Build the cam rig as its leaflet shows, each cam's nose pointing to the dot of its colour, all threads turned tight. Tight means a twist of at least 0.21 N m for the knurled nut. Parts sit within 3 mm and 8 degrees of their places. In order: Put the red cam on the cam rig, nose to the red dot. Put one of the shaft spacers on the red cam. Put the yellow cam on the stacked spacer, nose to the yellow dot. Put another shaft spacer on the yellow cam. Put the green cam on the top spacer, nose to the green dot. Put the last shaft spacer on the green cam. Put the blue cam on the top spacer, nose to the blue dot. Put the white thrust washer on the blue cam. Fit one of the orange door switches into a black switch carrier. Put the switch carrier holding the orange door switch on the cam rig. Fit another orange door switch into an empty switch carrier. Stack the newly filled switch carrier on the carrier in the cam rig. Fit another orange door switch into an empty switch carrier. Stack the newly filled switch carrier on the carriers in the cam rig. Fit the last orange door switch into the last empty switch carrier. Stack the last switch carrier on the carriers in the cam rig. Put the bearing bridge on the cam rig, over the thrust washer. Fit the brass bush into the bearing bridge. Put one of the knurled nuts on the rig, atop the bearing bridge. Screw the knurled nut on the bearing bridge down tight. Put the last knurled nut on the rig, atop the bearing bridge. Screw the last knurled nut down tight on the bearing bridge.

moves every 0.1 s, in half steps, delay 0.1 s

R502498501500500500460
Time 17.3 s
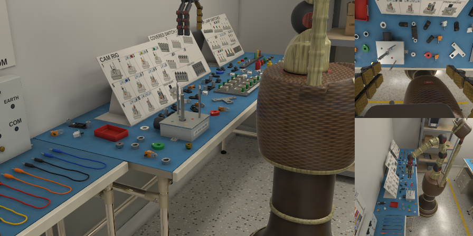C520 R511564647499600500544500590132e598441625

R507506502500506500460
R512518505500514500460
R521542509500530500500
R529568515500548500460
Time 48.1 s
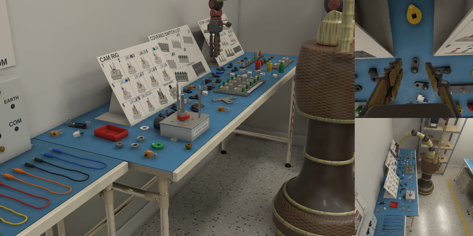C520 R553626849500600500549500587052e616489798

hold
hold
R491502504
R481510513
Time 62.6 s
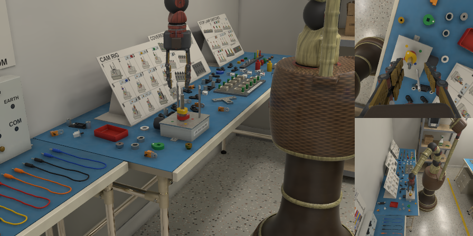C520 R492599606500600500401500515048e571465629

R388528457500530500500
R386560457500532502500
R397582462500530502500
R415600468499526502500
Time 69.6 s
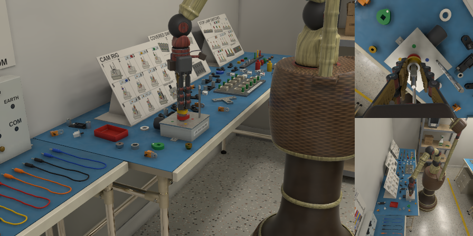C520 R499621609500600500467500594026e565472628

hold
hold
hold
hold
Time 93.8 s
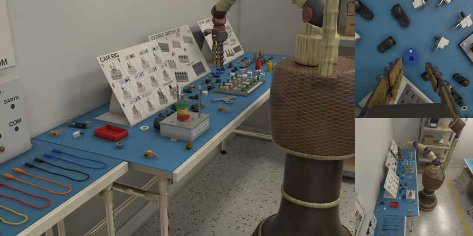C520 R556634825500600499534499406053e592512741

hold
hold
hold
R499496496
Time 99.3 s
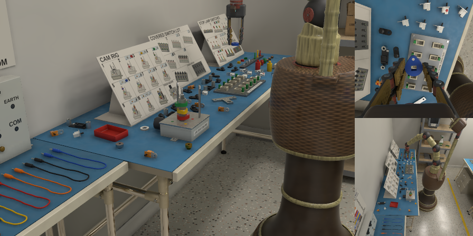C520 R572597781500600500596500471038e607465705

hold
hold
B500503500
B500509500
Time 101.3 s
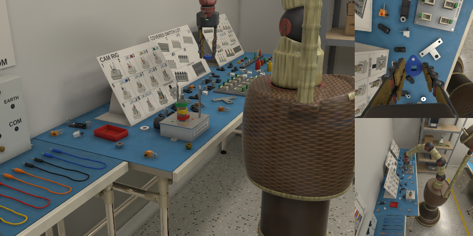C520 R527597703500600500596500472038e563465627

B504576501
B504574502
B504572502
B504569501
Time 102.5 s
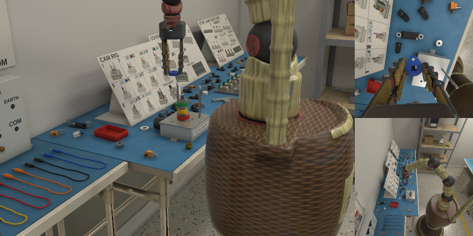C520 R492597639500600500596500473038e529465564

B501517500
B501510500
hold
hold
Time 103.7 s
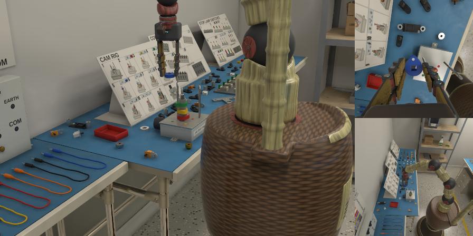C520 R490597634500600500597500475038e527464559

R521494437500466500500
R529494412500452500500
R534498398500444500500
R533502403500446500500
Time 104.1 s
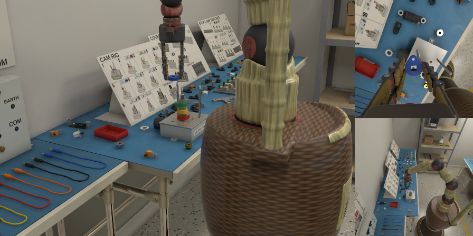C520 R495597619500600501600500506038e531458548

R525504428498460500500
R516504457498476500500
R506502482498488499500
R502500493
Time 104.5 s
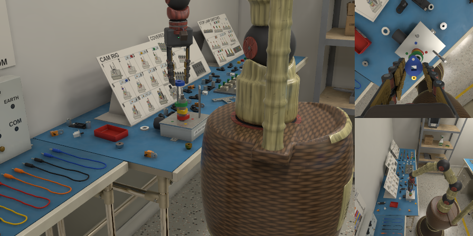C520 R498598608500600501596500526038e533456542

hold
hold
hold
hold
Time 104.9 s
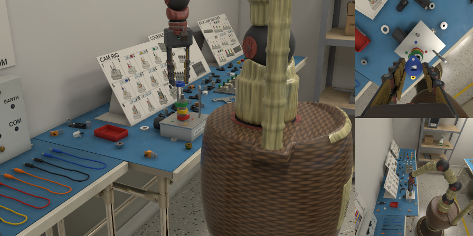C520 R498598608500600500596500527038e533456542

R506500500
R511508503500502500500
R514524505
R511538503
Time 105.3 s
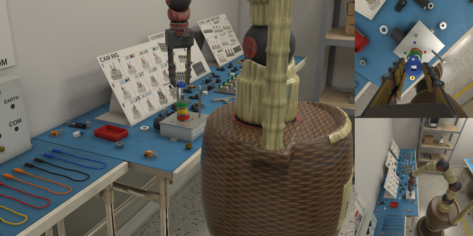C520 R500601609500600500597500526038e533457544

R506544500502502500500
R501542498
R501534496
R501522498
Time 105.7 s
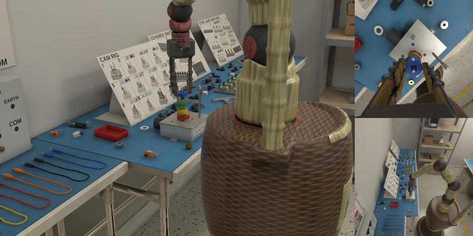C520 R500610610500600500597500525038e531461549

R501508498
R501500498
hold
hold
R501498498500500500510
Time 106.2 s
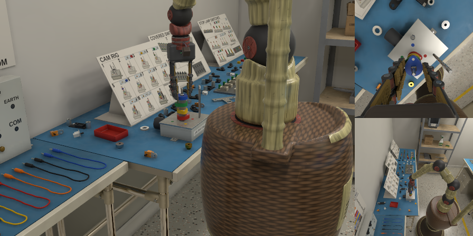C520 R500611610500600501597500525038e530461550

R501498498500500500509
hold
hold
hold
hold
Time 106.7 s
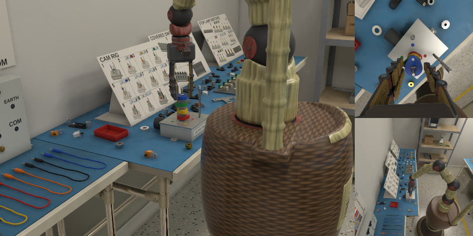C520 R501612610500600500597500525048e530462550

R501490496
R501480496
R498460499500496502500
R490440502500492500500
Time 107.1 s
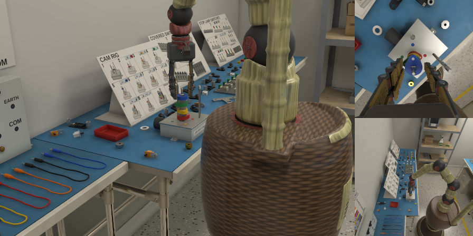C520 R501609610500600501597500525048e531460548

R470434512500480500500
R441450519500460500500
R413480531498442500500
R396514539498430500500
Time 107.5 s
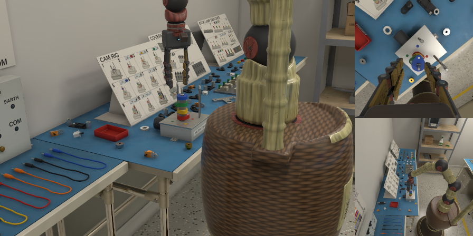C520 R492598613500600501590500544048e528459547

R391546542500426500500
R396572537500428502500
R416590528500440502500
R443598519501458504500
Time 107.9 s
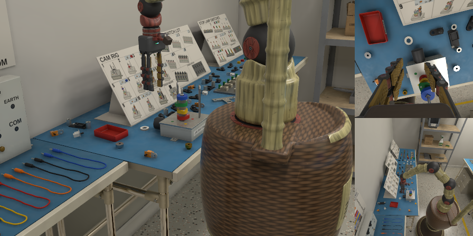C520 R470610621501600499557500582048e513472560

R470598510503476503500
R488592501503490503500
R499574496
R503550497
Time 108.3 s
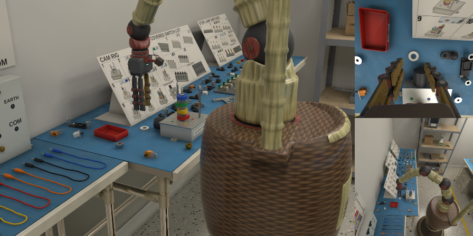C520 R464630623500600499543500590048e506484567

R504524499
R503508497
hold
hold
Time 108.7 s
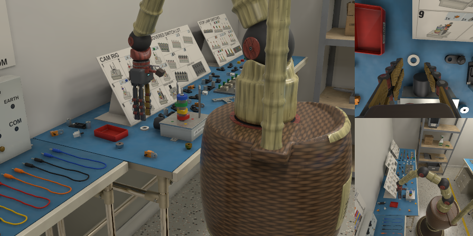C520 R464635624500600500544500590048e505486568

R501508498500500500500
R500524498
R500544498
R500552498
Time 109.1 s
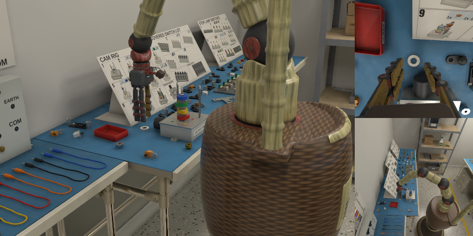C520 R464638623500600500544500590048e503490570

R500540498
R501520498
R501504498
hold
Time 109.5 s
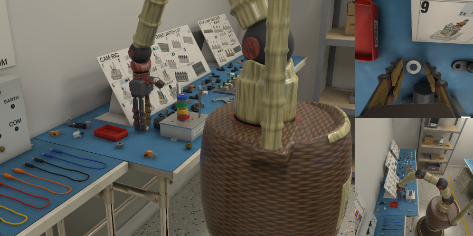C520 R463646624500600500544500590048e502494572

hold
hold
hold
R501496498500500500476
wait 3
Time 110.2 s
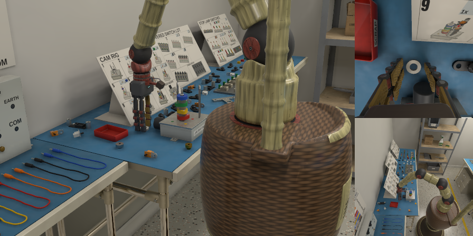C520 R464646624500600500544500590048e502494572

hold
hold
hold
hold
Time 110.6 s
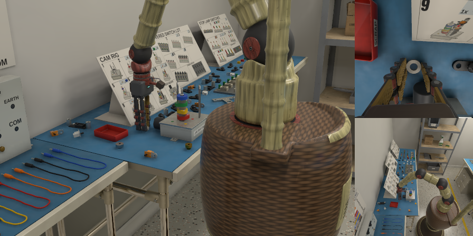C520 R464646624500600500544500590032e502494572

hold
hold
R501494498
R501484498
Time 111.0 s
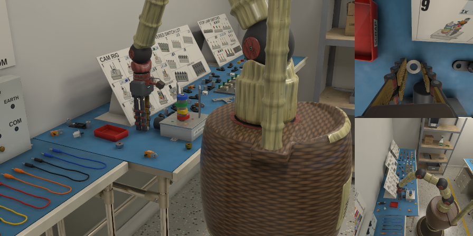C520 R464646624500600500544500590032e502494572

R501468498
R500442498
R501418498
R500402498
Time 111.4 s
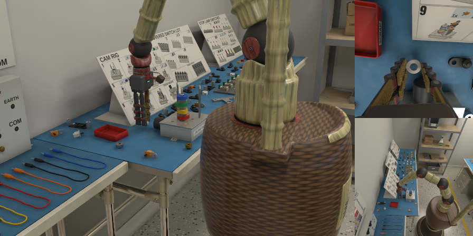C520 R464636624499600500544500590032e505487569

R501396498
R505394497
R517394494
R543396483
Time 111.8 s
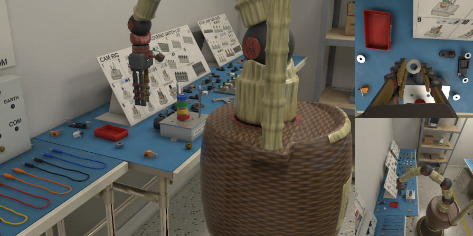C520 R465616623499600501544500590032e511474561

R573400471
R599416460
R615438456
R616468454
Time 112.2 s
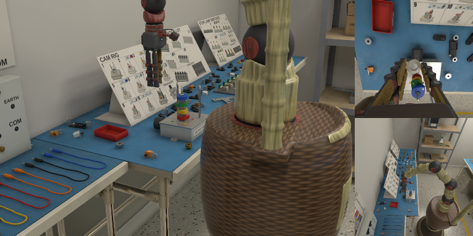C520 R483599616499600501544500590032e525460549

R605490459
R576502468
R548504479
R522502490
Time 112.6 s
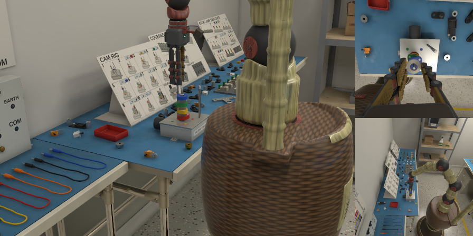C520 R500598610499600500544500590032e534456543

hold
hold
hold
R503496495
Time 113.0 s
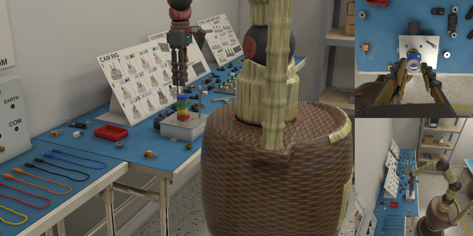C520 R500599610500600500544500590032e534456543

hold
R501498496
R501502498
R501510496
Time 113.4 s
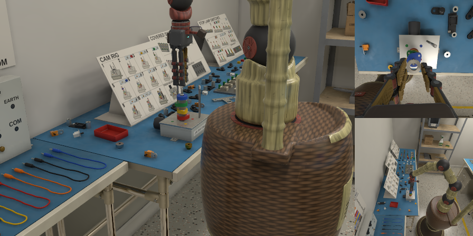C520 R501599610500600500544500590032e534456543

R503520495
R501530496
R501540498
R501536498
